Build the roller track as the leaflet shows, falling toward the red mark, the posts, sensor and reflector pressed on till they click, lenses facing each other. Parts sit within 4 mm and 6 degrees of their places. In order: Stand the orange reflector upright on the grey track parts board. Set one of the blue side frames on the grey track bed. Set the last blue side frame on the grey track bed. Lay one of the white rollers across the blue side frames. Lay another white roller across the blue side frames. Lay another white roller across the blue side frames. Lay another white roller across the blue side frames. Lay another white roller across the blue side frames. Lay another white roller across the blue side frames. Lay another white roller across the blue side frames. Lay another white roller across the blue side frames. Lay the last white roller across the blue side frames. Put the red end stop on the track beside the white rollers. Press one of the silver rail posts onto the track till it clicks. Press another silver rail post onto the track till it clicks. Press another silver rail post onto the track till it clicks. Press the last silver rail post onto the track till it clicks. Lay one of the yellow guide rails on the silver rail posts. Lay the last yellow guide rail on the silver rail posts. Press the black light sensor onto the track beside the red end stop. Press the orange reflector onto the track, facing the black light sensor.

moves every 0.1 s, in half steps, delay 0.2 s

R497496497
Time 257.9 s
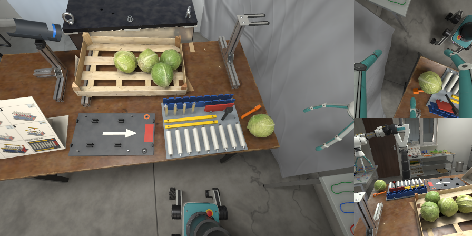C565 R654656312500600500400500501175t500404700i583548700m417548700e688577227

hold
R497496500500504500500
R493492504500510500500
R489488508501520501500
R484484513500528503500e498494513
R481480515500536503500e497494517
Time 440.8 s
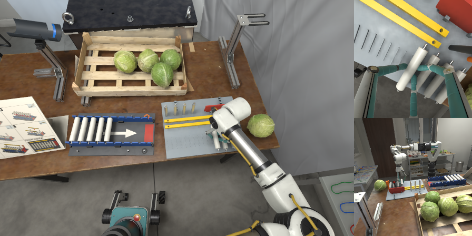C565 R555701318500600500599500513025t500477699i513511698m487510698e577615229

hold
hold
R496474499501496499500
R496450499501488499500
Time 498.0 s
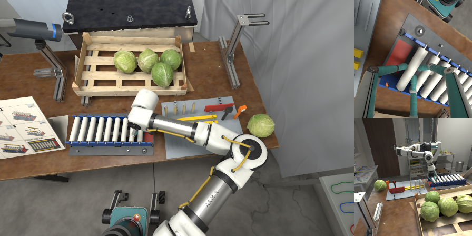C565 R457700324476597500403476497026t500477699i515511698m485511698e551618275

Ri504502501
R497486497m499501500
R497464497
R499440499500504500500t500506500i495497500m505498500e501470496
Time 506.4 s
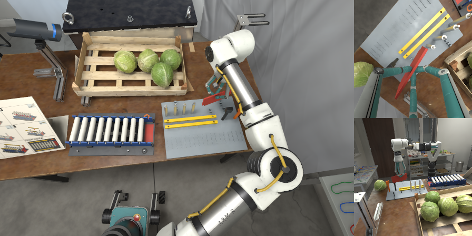C565 R546663354500600500456500590000t500491698i504503697m497503697e559601263

R376486445499456501500i473475482m528473480e501492499
R373492445499454501500e496490504
R373496445499454501500e491490508
R373498445499456501500e487490515
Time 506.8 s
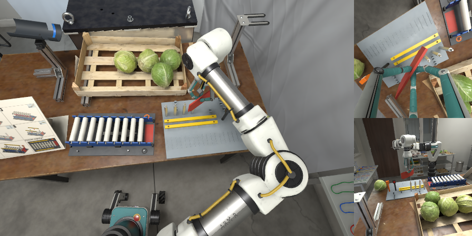C565 R523658345501600500432500573000t500491698i504503697m497503697e560599261

R373498445499456501500
R373500445500456500500t500533484i474474482m527473480
R373506445500454500500
R376514448499454501500
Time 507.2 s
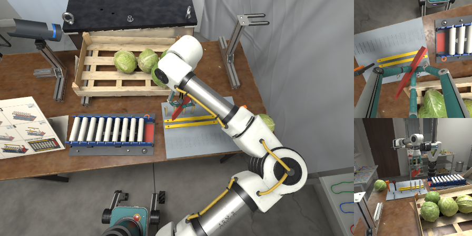C565 R504658337501600500417501555000t500490698i504503697m497503697e558597263

R380526449499456501500e468498536
R389546452499456501500
R397564455500456500500i475474482m526473480
R420584464500458500500
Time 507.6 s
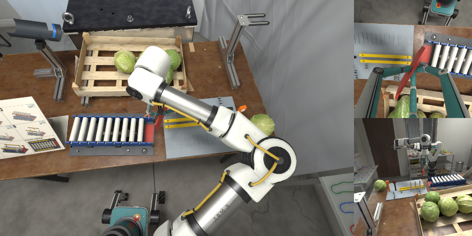C565 R483660328501600500405501531000t500490698i504503697m497503697e553597270

R441596474499460501500
R465586484499470501500
R482566490500480503500i476474483m525473481
R492538494e501518501
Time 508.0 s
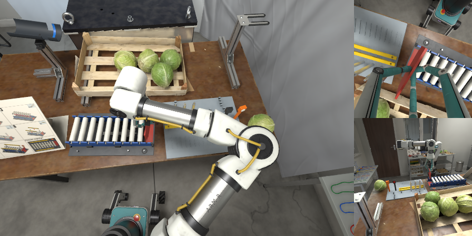C565 R469673322501600500400501506000t500490698i504503697m497503697e547601276

hold
hold
hold
hold
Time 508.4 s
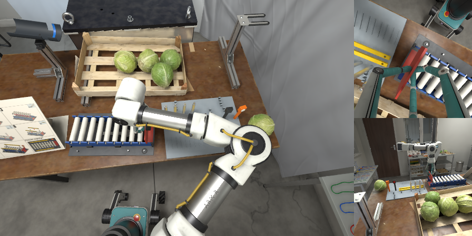C565 R467683321500600500400500498000t500490698i504502697m497503697e547605278

Ri477474484m524472482
hold
R500498497
R500498497501500499500
hold
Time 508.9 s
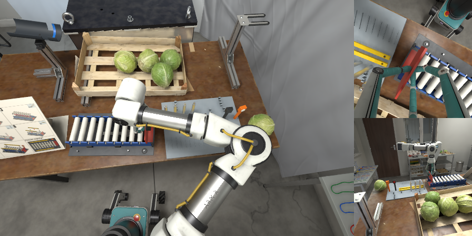C565 R466683321500600500400500498000t500490698i504502697m497502697e547605278

R499498499
Ri478474484m523472482
hold
hold
R494500497503502503500
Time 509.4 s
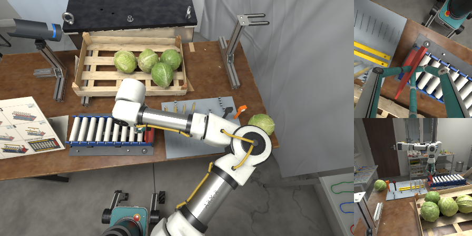C565 R467683321501600500400501498000t500489698i504502697m496502697e547605278

R493504496503502506500i479474484m522472482
R493510496
R496516496
R496520496
R497520497t500535483i480474485
